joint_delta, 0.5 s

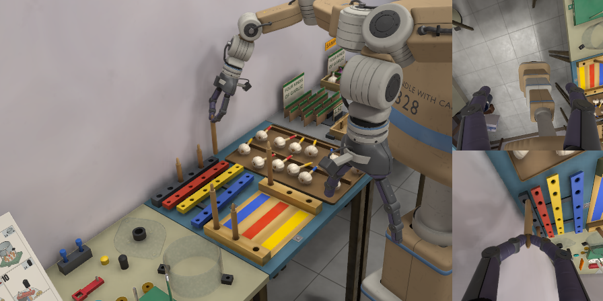R joints 99 119 -112 87 -49 6 -20, 198 -708 193, 46 -9 -88, 19 98 -1, 3, tips 0 -9 146, 0 11 146. L joints 133 0 -117 80 -72 47 -103, 399 92 429, 0 0 -100, 0 -100 0, 126, tips 0 75 146, 0 -74 147. Torso joints 633. Base. Camera 917 538 994, -43 -72 -54, -82 56 -8

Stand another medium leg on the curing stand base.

R402624581703444587294497t500513494i500481491 L497499500499501498501500 T501 B500500500
